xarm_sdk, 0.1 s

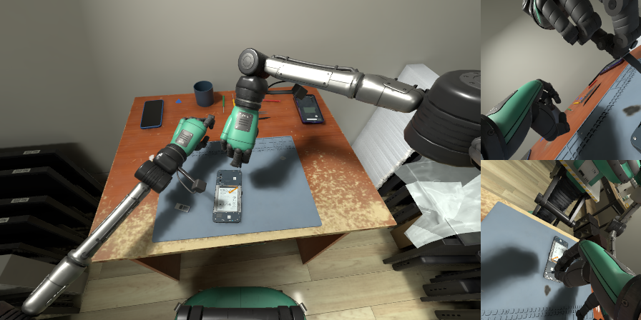R 465 -6 845, 8 8 -99, -97 23 -6, 0, tips 13 38 125, 21 48 122, 4 54 123, -9 33 67, -19 34 62. L 582 95 824, 73 -26 -63, -52 38 -76, 10, tips 17 -29 107, 18 -65 108, 6 -43 74, -10 -40 66, -21 -40 60. Base. Head 0 44. Camera 148 0 1258, 60 0 -80, 0 -100 0
right.set_servo_cartesian([465.3, -5.9, 845.4, -176.6, 5.8, -102.8])
right.set_gripper_position(0)
right.move_thumb(12.9, 38.1, 124.5)
right.move_index(20.6, 48.1, 122.5)
right.move_middle(4.1, 54.0, 122.8)
right.move_ring(-8.8, 32.6, 67.2)
right.move_little(-19.3, 34.1, 62.4)
left.set_servo_cartesian([582.4, 94.6, 824.2, -129.8, 8.3, -116.4])
left.set_gripper_position(92)
left.move_thumb(17.3, -28.9, 106.6)
left.move_index(17.7, -65.4, 108.1)
left.move_middle(5.9, -43.2, 73.9)
left.move_ring(-9.7, -39.9, 65.8)
left.move_little(-20.9, -39.5, 59.5)
base.move(0.0, 0.0, 0.0)
head.move(0.1, 43.9)

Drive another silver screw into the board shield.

right.set_servo_cartesian([464.8, -6.0, 845.3, -176.6, 5.8, -103.5])
right.set_gripper_position(4)
right.move_thumb(11.0, 46.1, 121.7)
right.move_index(20.3, 46.6, 122.0)
right.move_middle(4.7, 49.0, 120.3)
right.move_ring(-9.0, 32.6, 66.8)
right.move_little(-18.3, 34.2, 62.6)
left.set_servo_cartesian([582.4, 94.5, 824.2, -129.8, 8.3, -116.4])
left.set_gripper_position(91)
left.move_thumb(17.3, -28.4, 106.8)
left.move_index(17.8, -64.7, 108.0)
left.move_middle(5.8, -43.3, 74.1)
left.move_ring(-9.7, -40.3, 65.1)
left.move_little(-20.7, -39.5, 59.7)
base.move(0.0, 0.1, 0.0)
head.move(0.2, 43.9)
